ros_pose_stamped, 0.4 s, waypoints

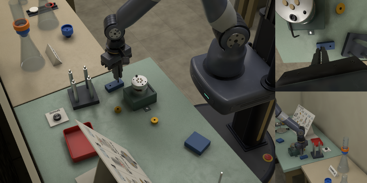R 468 -95 56, 0 1 -100, 92 38 1, 7. Base. Camera 741 886 1009, -24 -66 -72, -93 36 -2
pose: {position: {x: 0.4679, y: -0.0951, z: 0.0559}, orientation: {x: -0.556, y: -0.831, z: -0.004, w: 0.000}}
gripper: {position: 0.0069}
base: {forward: 0.0000, left: 0.0000, turn_left: 0.000}

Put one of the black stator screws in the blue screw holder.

pose: {position: {x: 0.4680, y: -0.0949, z: 0.0474}, orientation: {x: -0.556, y: -0.831, z: -0.004, w: 0.000}}
gripper: {position: 0.0005}
base: {forward: 0.0000, left: 0.0001, turn_left: 0.000}
